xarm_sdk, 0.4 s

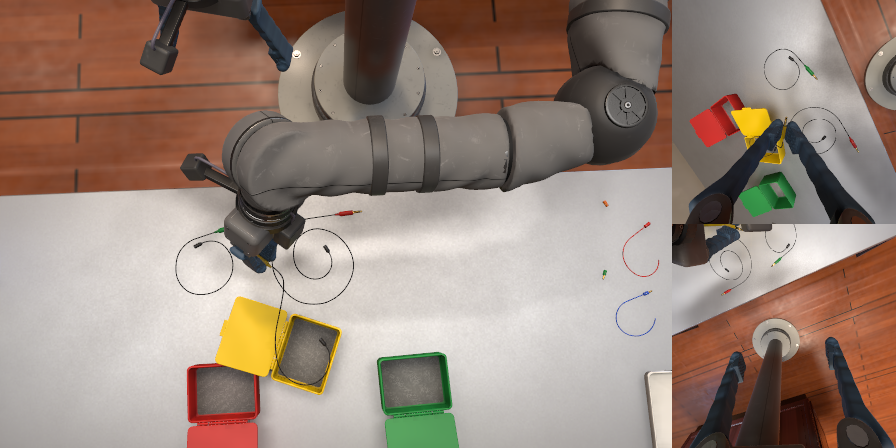R 400 -115 261, 0 0 -100, 11 -99 0, 124. L 620 -21 127, 31 -8 -95, -89 34 -32, 5. Camera 670 102 929, -15 -5 -99, -28 96 0
right.set_servo_cartesian([399.7, -115.1, 260.5, -179.8, 0.0, 6.3])
right.set_gripper_position(850)
left.set_servo_cartesian([619.5, -21.4, 127.0, -161.2, 2.0, -110.1])
left.set_gripper_position(34)

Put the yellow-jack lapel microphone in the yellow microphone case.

right.set_servo_cartesian([399.7, -115.1, 260.6, -179.9, 0.0, 6.3])
left.set_servo_cartesian([584.0, 68.2, 104.4, -162.3, 3.7, -115.9])
left.set_gripper_position(0)
